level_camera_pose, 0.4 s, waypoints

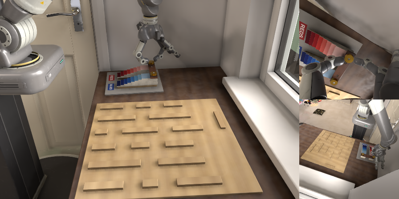R -4 476 1164, 0 100 3, 86 -1 51, 24, tips 0 -25 158, 30 123 158, 0 23 160, -30 124 158. Camera 548, -1 50 87, 100 2 0
R499619541500600503586499551024t500500500i500500500m500500500r500500500

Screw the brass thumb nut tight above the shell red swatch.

R499619541500600503587499550005t500503500m500495499
